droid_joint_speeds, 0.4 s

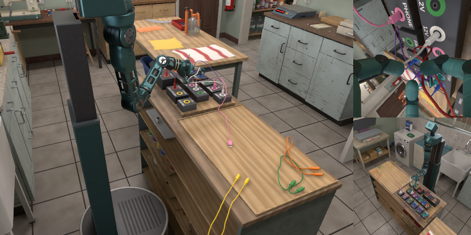R joints -33 1 125 -48 -65 -97, 516 178 1035, 70 32 -63, -64 67 -37, 24, tips 0 -21 136, 18 10 137, -18 10 137. Torso joints 734. Base. Camera -170 -1155 1717, 34 77 -54, 92 -39 1

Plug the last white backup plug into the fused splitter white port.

[-0.16, 0.12, -0.08, -0.12, -0.12, 0.06, 0.83, 0.000, 0.000, 0.000, 0.000, 0.000, 0.000, 0.000, 0.000, 0.000, 0.000, 0.000, 0.000, 0.000]
